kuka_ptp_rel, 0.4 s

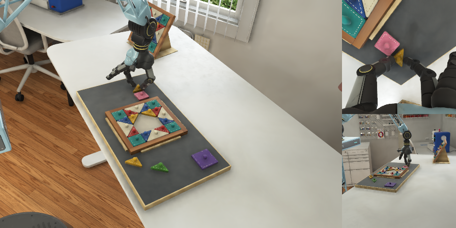R joints -10 48 12 101 -10 32 -106, 690 228 56, -3 5 -100, -68 73 6, 19, tips 0 -23 176, 30 124 157, 0 20 178, -30 125 157. Torso joints 621. Base. Camera 229 -751 822, 42 63 -65, 87 -49 8

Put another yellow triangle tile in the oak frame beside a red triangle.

GRIP(3.5)
SET_thumb({thumb_x 0.0, thumb_y 7.5, thumb_z 0.0})
SET_middle({middle_x 0.0, middle_y -8.7, middle_z 0.1})
